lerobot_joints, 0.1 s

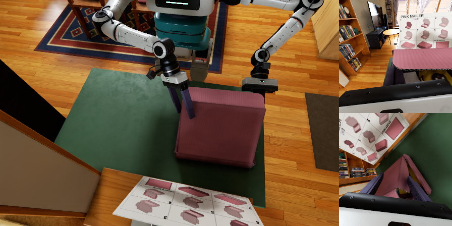R joints 91 6 -86 76 -113 61 118, 606 125 218, 49 40 -77, -50 -60 -63, 86. L joints 79 85 -101 121 1 -42 98, 566 417 188, 92 11 -37, 15 -99 8, 2. Torso joints 328. Base. Camera 986 180 903, -46 -15 -87, -22 97 -5
{"right_j1.pos": 90.6, "right_j2.pos": 5.9, "right_j3.pos": -86.1, "right_j4.pos": 76.4, "right_j5.pos": -112.6, "right_j6.pos": 60.8, "right_j7.pos": 117.9, "right_grip.pos": 67, "left_j1.pos": 79.4, "left_j2.pos": 85.4, "left_j3.pos": -101.1, "left_j4.pos": 121.5, "left_j5.pos": 0.5, "left_j6.pos": -42.4, "left_j7.pos": 98.0, "left_grip.pos": 2, "t1.pos": 327.9, "forward.pos": 0.0, "left.pos": 0.0, "turn_left.pos": 0.0}

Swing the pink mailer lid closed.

{"right_j1.pos": 90.3, "right_j2.pos": 6.2, "right_j3.pos": -86.1, "right_j4.pos": 76.8, "right_j5.pos": -113.0, "right_j6.pos": 60.4, "right_j7.pos": 118.3, "right_grip.pos": 67, "left_j1.pos": 78.9, "left_j2.pos": 85.5, "left_j3.pos": -101.2, "left_j4.pos": 121.4, "left_j5.pos": -0.6, "left_j6.pos": -42.0, "left_j7.pos": 99.1, "left_grip.pos": 2, "t1.pos": 327.8, "forward.pos": 0.2, "left.pos": 0.0, "turn_left.pos": 0.0}
